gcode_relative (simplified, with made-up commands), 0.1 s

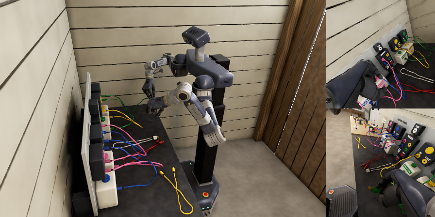R 301 -157 218, -27 16 -95, 64 77 -5, 8, tips 15 33 124, 24 58 126, 6 56 125, -10 43 56, -22 42 51. L 406 341 387, 12 -25 -96, -88 43 -22, 12, tips 15 -28 124, 16 -66 125, 6 -44 75, -10 -40 66, -21 -39 59. Base. Camera 620 1329 1014, -22 -83 -51, -97 25 2

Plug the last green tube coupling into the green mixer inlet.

T1 G91 G1 X-0.7 Y-5.6 Z16.8 A0.1 B2.7 C-1.4 S0.0
T2 G91 G1 X0.0 Y0.0 Z0.0 A0.0 B0.0 C0.0 S12.3
